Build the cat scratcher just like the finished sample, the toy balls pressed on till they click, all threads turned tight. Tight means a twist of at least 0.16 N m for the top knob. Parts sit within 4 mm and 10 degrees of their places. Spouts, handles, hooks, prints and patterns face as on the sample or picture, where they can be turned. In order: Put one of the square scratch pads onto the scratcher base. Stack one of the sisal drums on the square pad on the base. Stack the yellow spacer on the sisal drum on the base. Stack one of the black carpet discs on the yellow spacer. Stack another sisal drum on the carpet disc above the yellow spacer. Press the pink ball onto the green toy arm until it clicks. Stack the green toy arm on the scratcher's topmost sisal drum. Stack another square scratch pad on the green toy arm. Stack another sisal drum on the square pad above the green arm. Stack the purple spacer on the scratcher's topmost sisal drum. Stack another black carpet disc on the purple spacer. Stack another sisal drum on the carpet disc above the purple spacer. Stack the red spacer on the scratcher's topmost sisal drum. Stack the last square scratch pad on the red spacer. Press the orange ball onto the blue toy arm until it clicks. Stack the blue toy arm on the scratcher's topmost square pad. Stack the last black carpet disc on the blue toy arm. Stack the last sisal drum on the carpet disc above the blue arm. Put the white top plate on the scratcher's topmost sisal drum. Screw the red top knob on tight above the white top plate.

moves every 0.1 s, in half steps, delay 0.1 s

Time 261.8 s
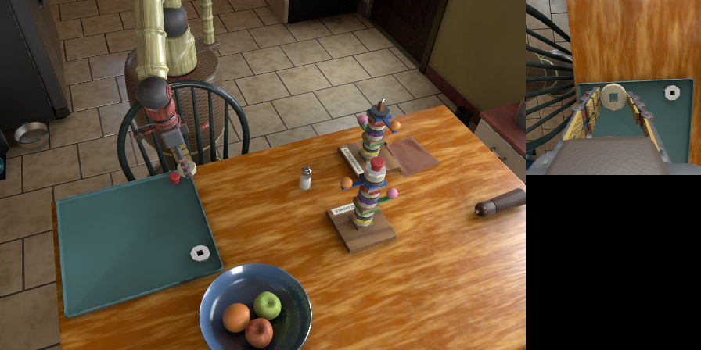C547 R452739485516599505533500406053e431608566

R598462532
R598462532
R598462532
R597462533
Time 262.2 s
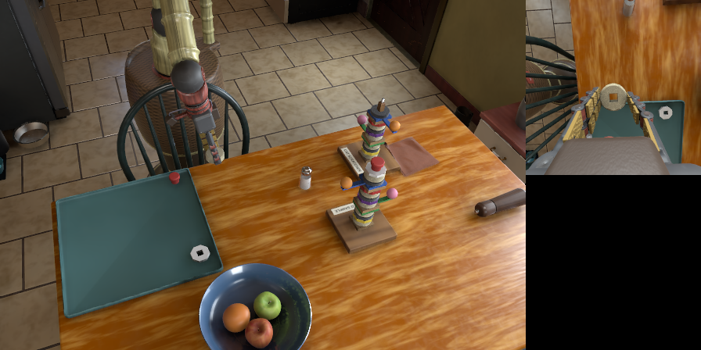C547 R471732491516599505533500406053e436605571

R597462533
R595462532
R596460530
R596462530
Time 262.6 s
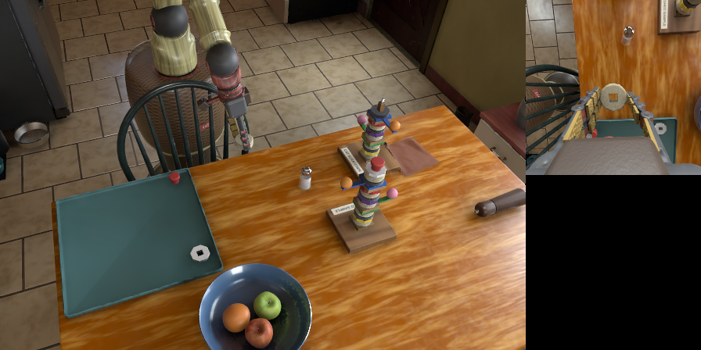C547 R493725498516599505533500406053e442603576

R595462532
R595462532
R595462532499500499500
R595462529
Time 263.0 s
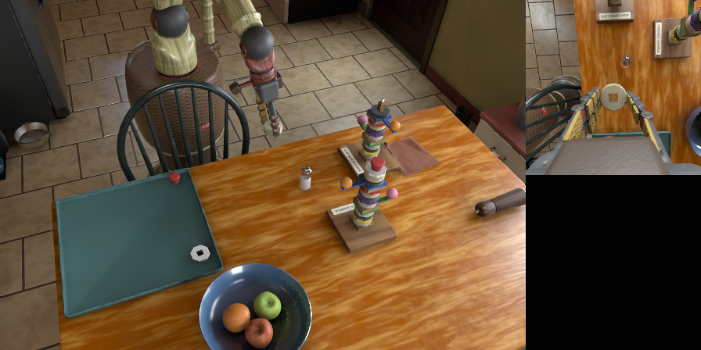C547 R514717505516599506533500406053e449602579

R595462529
R594462530
R594462530
R594462530
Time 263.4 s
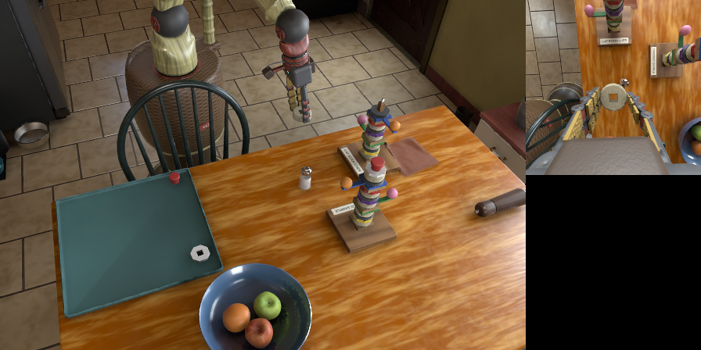C547 R536709511516599505533499406053e458603581

R594466530
R596468530500502497500
R596472530
R595476532
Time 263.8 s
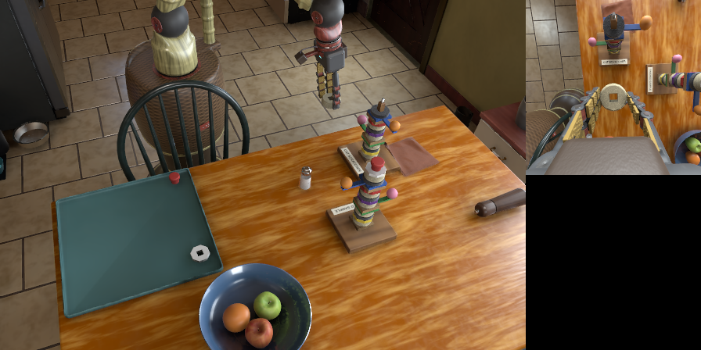C547 R560701519516599505532499405053e471608580

R598478532
R598482532
R596486530
R589492529
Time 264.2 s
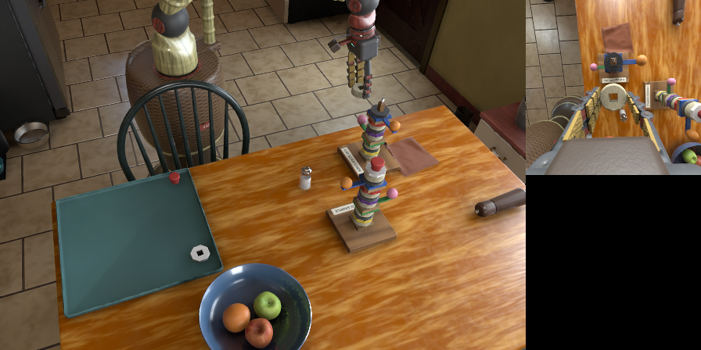C547 R582698526516599505532499405053e485616579

R579494526
R555496520
R532494512
R510494507
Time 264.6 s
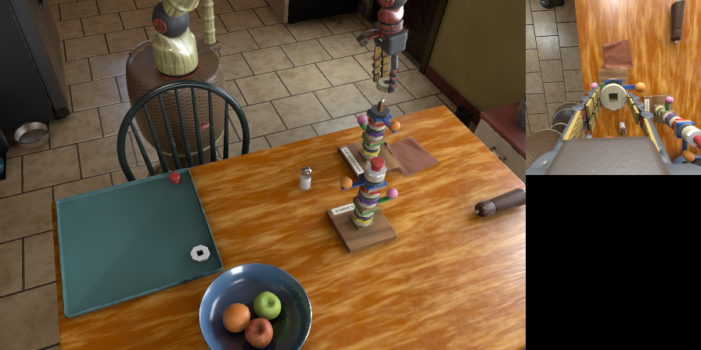C547 R598698531517599505532499405053e494623579

hold
R496496499
hold
hold
